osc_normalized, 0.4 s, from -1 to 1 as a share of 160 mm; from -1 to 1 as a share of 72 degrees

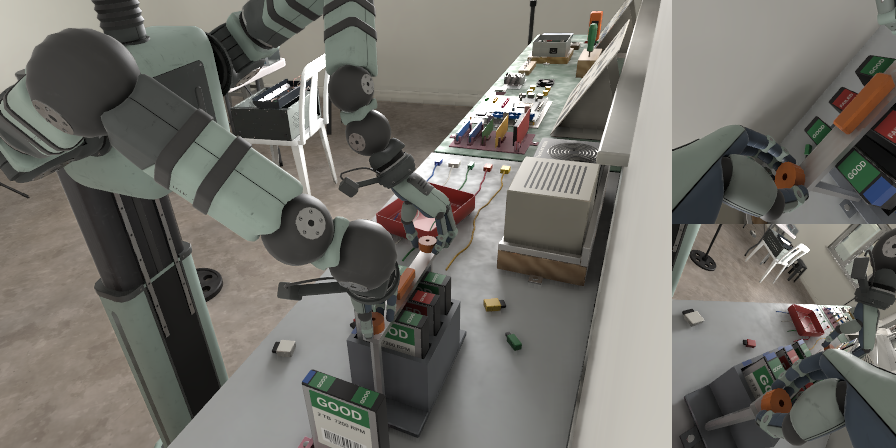R 506 -114 188, -2 0 -100, -31 95 1, 22, tips 14 21 104, 18 55 105, 4 57 105, -11 52 102. L 508 86 187, -2 0 -100, -100 -2 2, 21, tips 12 -24 104, 18 -57 105, 3 -58 105, -11 -52 102. Base. Camera 758 -570 650, -46 73 -51, 87 48 -11

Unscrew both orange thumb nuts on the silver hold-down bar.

[0.006, -0.010, -0.003, 0.003, -0.002, 0.470, 0.81, 0.014, -0.055, 0.014, 0.003, 0.016, 0.005, 0.001, 0.008, 0.010, 0.000, 0.000, 0.000, 0.013, 0.003, 0.004, 0.008, -0.002, 0.469, 0.80, -0.022, 0.096, 0.031, 0.007, -0.068, 0.022, -0.005, -0.048, 0.015, 0.000, 0.000, 0.000, 0.000, 0.000, 0.000]
